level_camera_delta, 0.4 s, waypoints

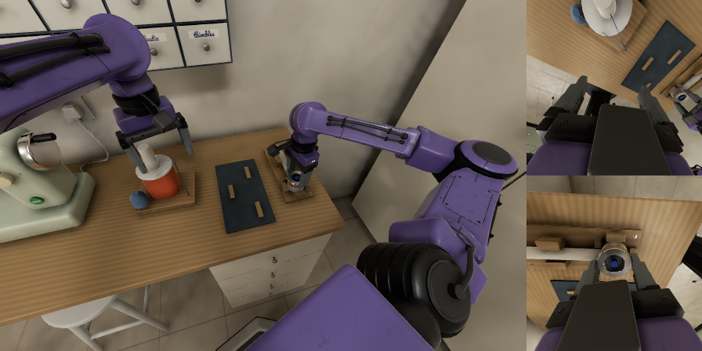R 107 489 433, -1 100 0, 49 0 -87, 58. L -216 315 338, 0 100 0, 82 0 57, 94. Camera 553, 0 75 67, 100 0 0

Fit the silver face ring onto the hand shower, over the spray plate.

R500500500500421500511 L501500500
